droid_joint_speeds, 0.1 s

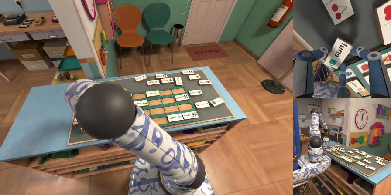R joints -71 31 -30 106 21 48 93, 361 332 36, 0 1 -100, 47 -88 0, 48, tips 0 -37 147, 24 16 145, -25 16 145. Torso joints 496. Base. Camera 14 138 663, 61 -11 -79, -18 -98 0

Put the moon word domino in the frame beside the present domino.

[0.07, -0.19, -0.03, 0.00, -0.14, 0.15, -0.18, 0.77, 0.000, 0.000, 0.000, 0.027, -0.006, 0.001, -0.013, 0.004, 0.001, 0.000, 0.000, 0.000, 0.00]
